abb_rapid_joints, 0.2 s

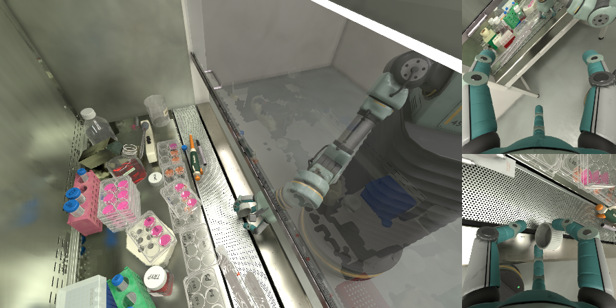R joints 30 16 13 99 100 142 -119, 495 -510 41, 13 -56 -82, -86 -48 19, 50, tips 0 -32 146, 29 16 147, -29 16 147. L joints 59 46 -55 142 -136 68 -83, 403 19 229, 34 -79 -50, -91 -41 2, 142, tips 0 82 147, 71 -41 147, -71 -41 147. Torso joints 341. Camera 792 -430 677, -60 -27 -76, -42 91 1
T_ROB_R: MoveAbsJ [29.7,15.7,12.7,99.0,99.9,142.5,-118.9], vmax, fine, tool0;
T_ROB_R: g_MoveTo 49.9;
T_ROB_R: Set_thumb [0.0,-32.2,146.3];
T_ROB_R: Set_index [29.4,15.6,146.8];
T_ROB_R: Set_middle [-29.4,15.9,146.7];
T_ROB_L: MoveAbsJ [59.2,45.7,-54.9,142.2,-135.9,68.1,-83.0], vmax, fine, tool0;
T_ROB_L: g_MoveTo 142.1;
T_ROB_L: Set_thumb [0.0,82.0,146.6];
T_ROB_L: Set_index [71.1,-41.0,146.5];
T_ROB_L: Set_middle [-71.1,-41.1,146.5];
Set_torso [340.6];

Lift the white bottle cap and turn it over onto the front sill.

T_ROB_R: MoveAbsJ [31.5,13.7,14.8,96.0,95.9,143.8,-129.1], vmax, fine, tool0;
T_ROB_R: g_MoveTo 35.2;
T_ROB_R: Set_thumb [0.0,-31.8,146.4];
T_ROB_R: Set_index [22.4,14.7,145.7];
T_ROB_R: Set_middle [-21.4,14.9,144.7];
